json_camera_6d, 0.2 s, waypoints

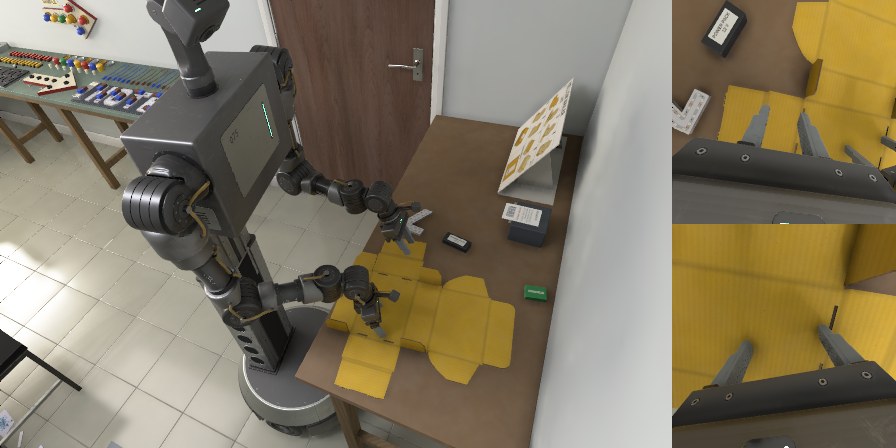R 134 288 1285, 38 62 69, 3 73 -68, 91. L 230 69 1349, 50 71 49, -35 69 -64, 40. Base. Camera 1944, -13 -67 -73
{"right": {"position": [0.134, 0.288, 1.285], "rotation": [0.925, -0.281, -0.256, 0.033, 0.731, -0.682], "gripper": 0.091}, "left": {"position": [0.230, 0.069, 1.349], "rotation": [0.794, -0.150, -0.589, -0.345, 0.686, -0.640], "gripper": 0.040}, "base": [0.000, 0.000, 0.000]}

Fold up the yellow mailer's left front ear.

{"right": {"position": [0.136, 0.292, 1.289], "rotation": [0.925, -0.281, -0.257, 0.032, 0.730, -0.683], "gripper": 0.092}, "left": {"position": [0.197, 0.049, 1.391], "rotation": [0.814, -0.125, -0.568, -0.335, 0.698, -0.633], "gripper": 0.040}, "base": [0.000, 0.000, 0.000]}
